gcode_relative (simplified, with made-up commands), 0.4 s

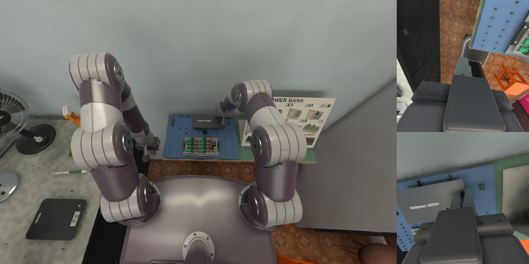R 557 -122 949, 32 0 -95, 0 -100 0, 10. L 315 240 984, 0 0 -100, 1 -100 0, 0. Base. Camera 12 2 1723, 50 1 -87, 3 -100 0

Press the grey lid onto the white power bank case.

T1 G91 G1 X-89.7 Y19.3 Z15.5 A0.0 B0.0 C0.0 S5.7
T2 G91 G1 X-0.4 Y0.1 Z0.1
